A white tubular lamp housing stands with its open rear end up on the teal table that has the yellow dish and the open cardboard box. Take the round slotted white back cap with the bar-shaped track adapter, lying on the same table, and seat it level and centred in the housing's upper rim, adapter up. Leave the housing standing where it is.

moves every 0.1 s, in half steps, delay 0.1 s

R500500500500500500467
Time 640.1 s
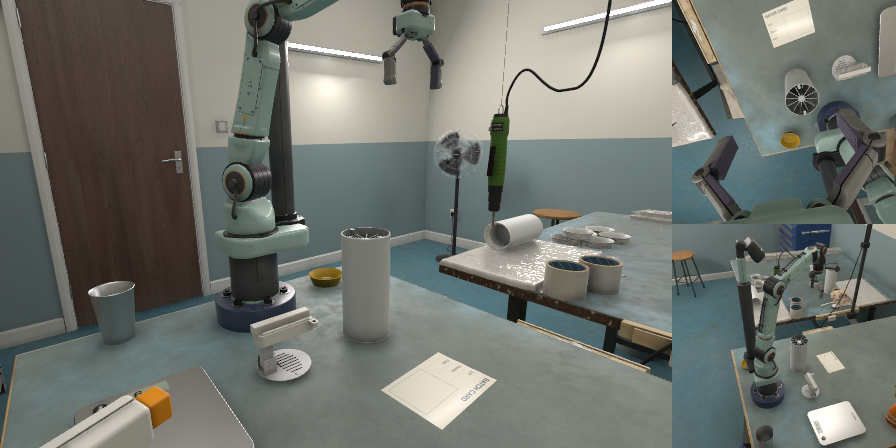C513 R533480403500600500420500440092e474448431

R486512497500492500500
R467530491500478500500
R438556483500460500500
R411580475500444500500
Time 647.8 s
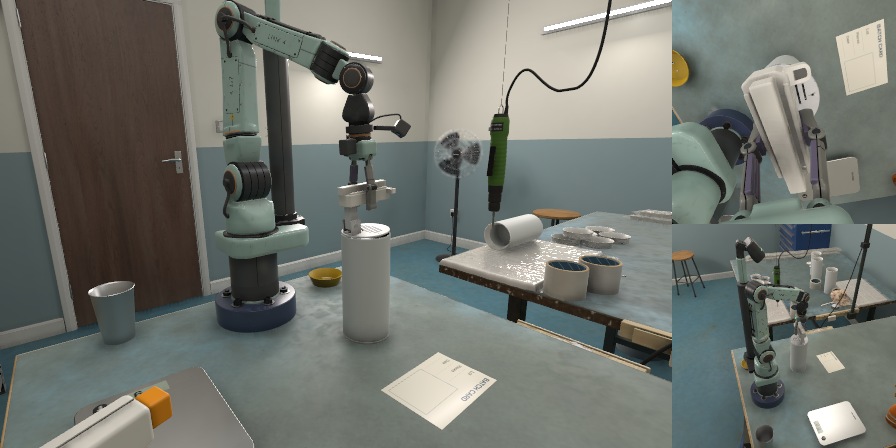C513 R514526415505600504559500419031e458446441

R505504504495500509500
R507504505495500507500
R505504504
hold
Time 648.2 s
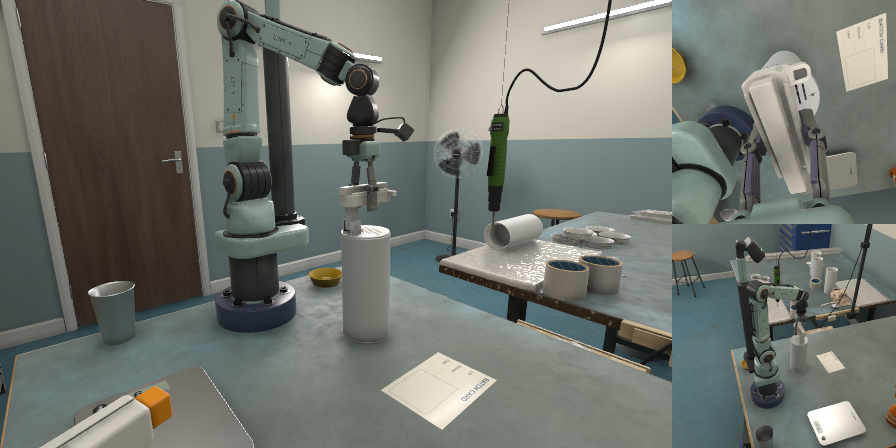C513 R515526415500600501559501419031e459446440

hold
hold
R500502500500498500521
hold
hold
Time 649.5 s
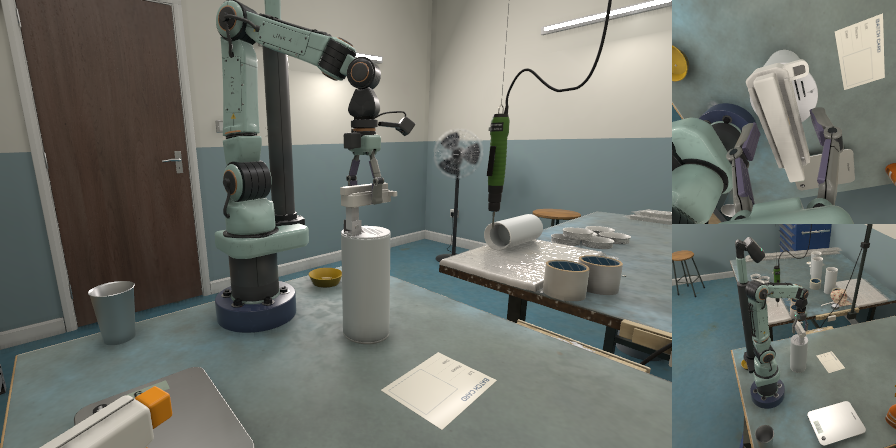C513 R515522415500600501560501420053e459446441

R500390500
R500406500
R498440499
R498468499
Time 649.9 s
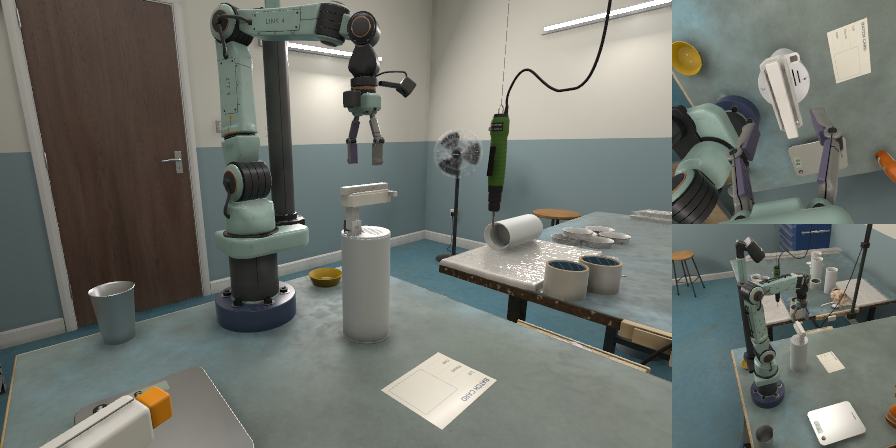C513 R515504415500600500560500420053e455446444

hold
R500496500
hold
hold
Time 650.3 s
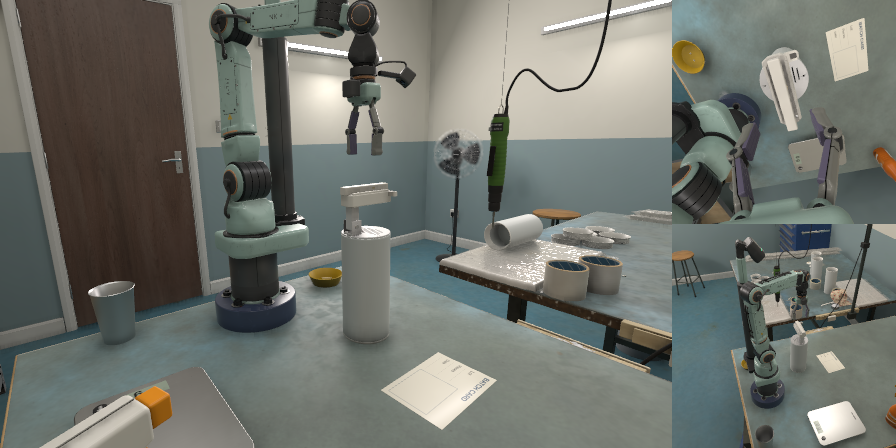C513 R515503415500600501560501420053e455446444

hold
hold
hold
hold
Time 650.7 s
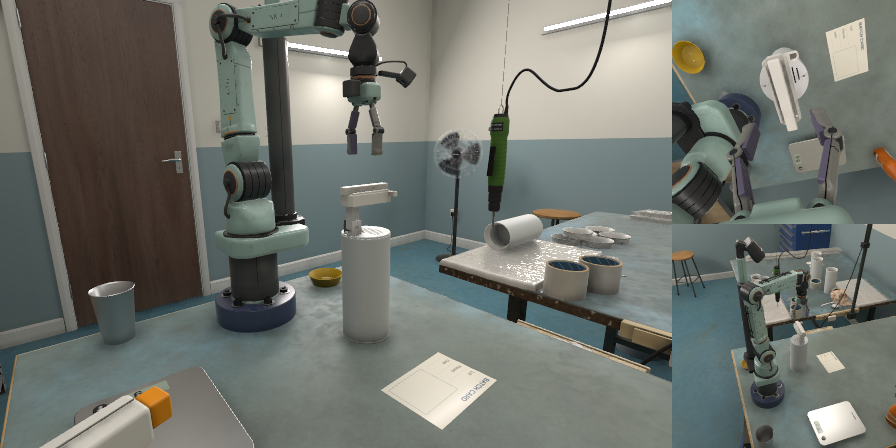C513 R515503415500600501560501420053e455446444

hold
hold
hold
hold
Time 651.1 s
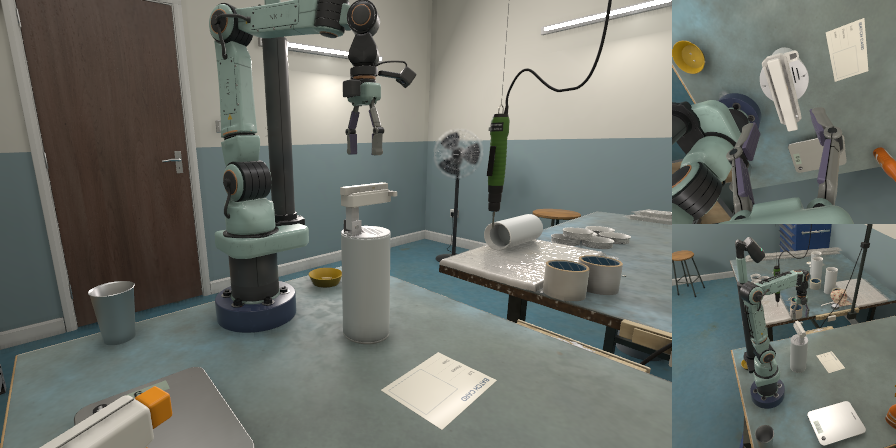C513 R515503415500600501560501420053e455446444

done
